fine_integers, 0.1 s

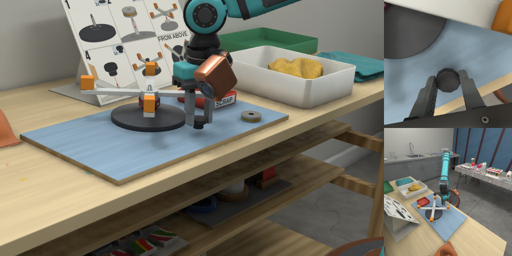R 580 67 48, 0 0 -100, -79 -61 0, 34. Camera 456 1260 466, 11 -93 -34, -99 -13 5
57999,6666,4798,28190,-13765,-31,3356

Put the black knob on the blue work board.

57845,6810,3177,28159,-13876,-71,2247
